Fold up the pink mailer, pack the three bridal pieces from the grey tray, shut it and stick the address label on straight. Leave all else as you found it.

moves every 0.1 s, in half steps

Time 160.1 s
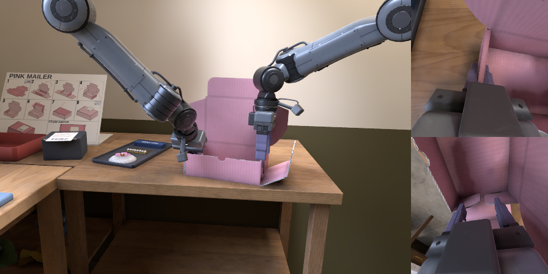C514 R544568468499600498534502594067e604475423 L495580491520579559594501467014e425476439

R505470497497520505500e512496501
R507440497496536509500e509502475
R513422495494550511500e511500468
R529434490493562513500e521496457
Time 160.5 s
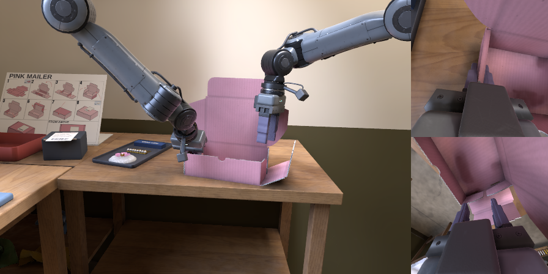C514 R545556467492600496556508582052e607475419 L495580491520579559594501467014e425476439

R548466486493568515500
R561492480490568516500
R565502481492570517500
R567508481493570515500
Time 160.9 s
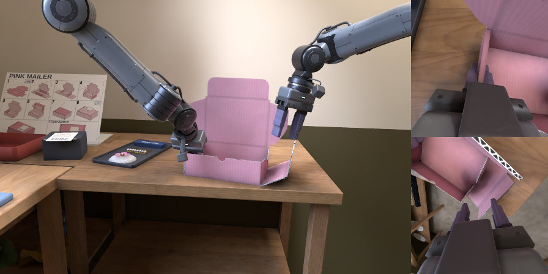C514 R559552463477597499591522536052e615471404 L495580491520579558594501467014e425476439

R570510478493568515500
R570510480492568517500
R569510482492568517500
R558522488496560518500
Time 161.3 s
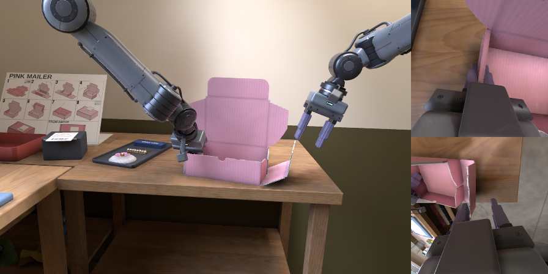C514 R574555459466594508592535485052e622465388 L495580491520579558594501467014e425476439

R537544498500544520500
R514564509503528523500
R494576517505512524500
R486574519508502520500
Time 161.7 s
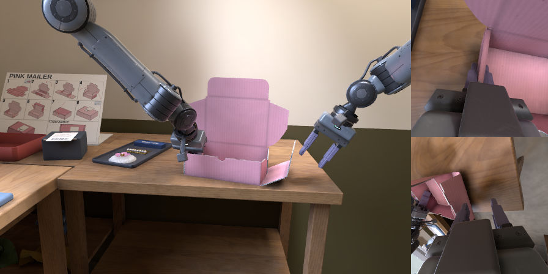C514 R576567460454587517582549470052e618467386 L495580491520579558594501467014e425476439

R486562518506498518500
R492542509504498511500
R497516505503500505500
hold
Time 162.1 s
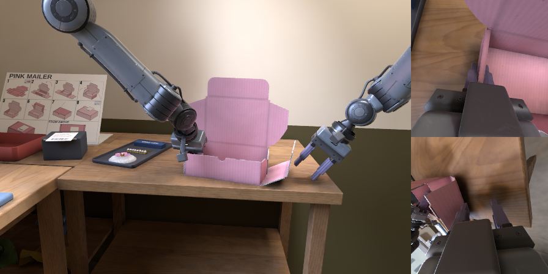C514 R573577463446582520577558472052e614471393 L495580491520579558594501467014e425476439

R504500499
hold
R494494501 L500520508509500498490
R476484505
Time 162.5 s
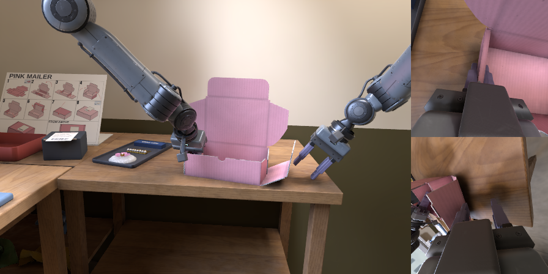C514 R572576463446582520577558472052e614471392 L495580491520579558594501467014e425476439

R465474509 L500518508
R463464513
R460464514
R456470517
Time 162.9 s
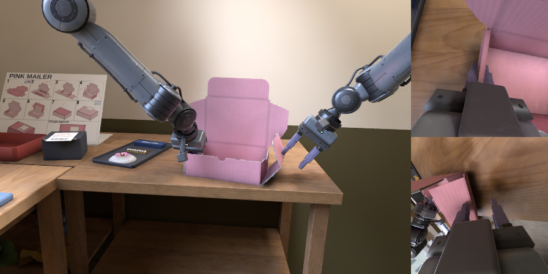C514 R563569466446582520577557472051e612472390 L495580491520579558594501467013e425476439

R451478518 L500516508
R447486519
R446490521
R449490520
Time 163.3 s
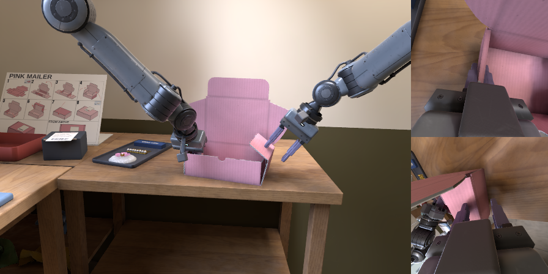C514 R553566470446582520577557472051e607474392 L495580491520579558594501467013e425476439

R454494517 L500514508
R458500514
R471504510499502494500
R489508506497502483500
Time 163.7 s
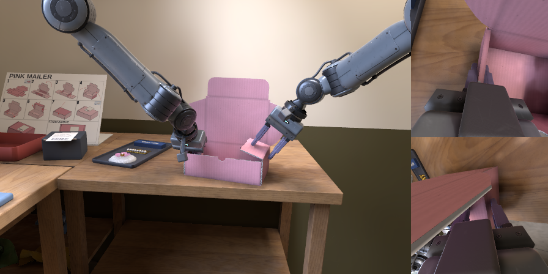C514 R543565473449584520579554471052e602477394 L495580491520579558594501467013e425476439

R498510502495502474500
R498510502494502470500
R498510502495504466500
R500510502497504465500
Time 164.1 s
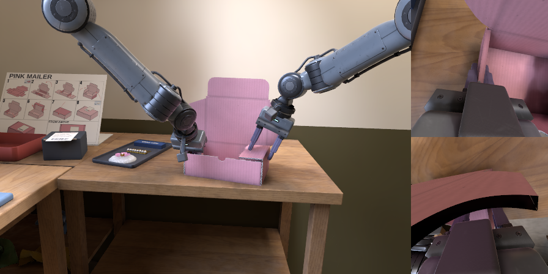C514 R543567474467593517587537468052e599478395 L495580491520579558594501467013e425476439

R500512502499502465500
R502514502501502465500
R502516500503504466500
R502516500505504466500
